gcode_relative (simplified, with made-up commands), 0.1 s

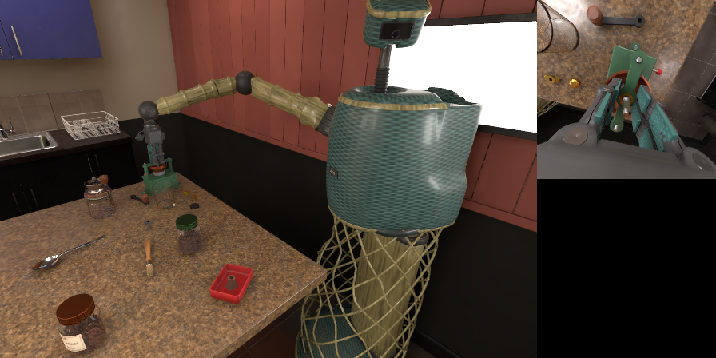R 827 -555 153, 1 1 -100, 39 -92 0, 29. Base. Camera 730 838 637, -29 -86 -41, -95 32 0

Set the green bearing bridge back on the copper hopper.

G91 G1 X0.0 Y0.0 Z0.0 A0.0 B0.0 C0.0 S19.7
